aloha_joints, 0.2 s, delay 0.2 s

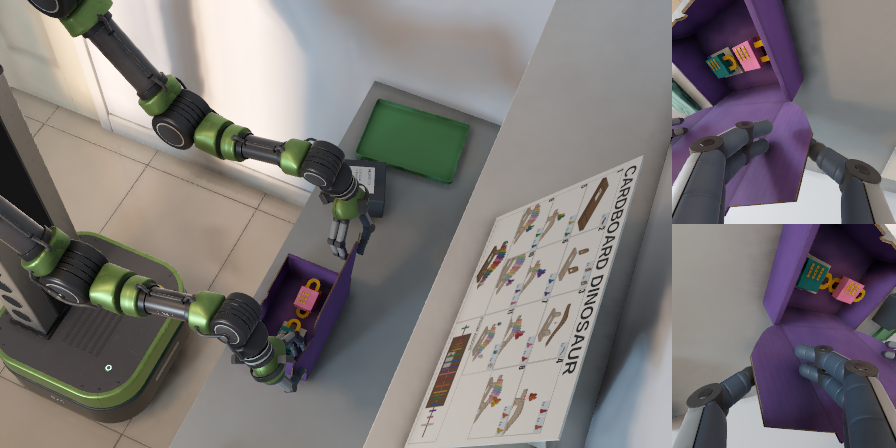R joints -4 33 73 -12 -74 -98, 759 -136 934, 32 48 -81, -43 84 33, 24, tips 0 -19 142, 12 20 144, -12 23 145. L joints -3 32 73 -11 -74 -99, 758 144 933, 32 -49 -81, 44 84 -33, 24, tips 0 20 143, 12 -20 145, -12 -23 145. Torso joints 638. Base. Camera 1024 -696 2471, -18 49 -85, 91 40 4
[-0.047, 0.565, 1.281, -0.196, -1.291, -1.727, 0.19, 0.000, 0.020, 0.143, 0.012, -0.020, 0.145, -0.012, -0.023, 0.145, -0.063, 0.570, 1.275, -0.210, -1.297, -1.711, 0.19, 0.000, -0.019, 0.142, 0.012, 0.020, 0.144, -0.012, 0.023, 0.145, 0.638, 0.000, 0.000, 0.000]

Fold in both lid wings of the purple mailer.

[-0.081, 0.466, 1.413, -0.290, -1.313, -1.527, 0.00, 0.000, -0.004, 0.133, 0.012, 0.000, 0.138, -0.012, 0.005, 0.135, -0.097, 0.468, 1.411, -0.302, -1.318, -1.518, 0.00, 0.000, -0.004, 0.137, 0.012, 0.008, 0.140, -0.012, 0.005, 0.139, 0.638, 0.000, 0.000, 0.000]
